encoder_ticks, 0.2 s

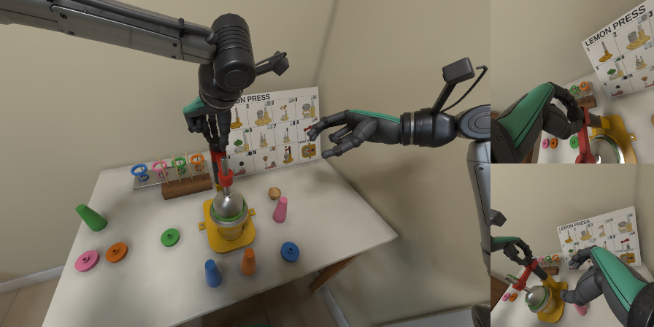R joints 18 38 17 124 85 -80 42, 452 -201 292, -6 83 -55, 100 7 -1, 53, tips 15 13 125, 23 80 125, 6 80 125, -10 40 66, -21 39 59. L joints 136 19 -113 105 87 -86 112, 495 29 278, 0 0 -100, -85 -52 0, 28, tips 16 -24 124, 23 -67 126, 6 -67 125, -10 -40 61, -21 -40 55. Torso joints 227. Base. Camera 151 -8 523, 73 -7 -68, -8 -100 1
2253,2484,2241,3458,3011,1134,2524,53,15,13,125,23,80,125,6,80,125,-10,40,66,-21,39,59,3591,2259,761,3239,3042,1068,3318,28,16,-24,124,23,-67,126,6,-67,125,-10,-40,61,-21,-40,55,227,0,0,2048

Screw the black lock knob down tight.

2253,2484,2240,3459,3009,1134,2525,52,15,12,125,23,81,125,6,80,125,-10,40,66,-21,40,58,3581,2387,769,3330,2969,1237,3041,13,15,-45,118,22,-55,122,6,-58,122,-10,-41,58,-21,-40,53,228,0,0,2048
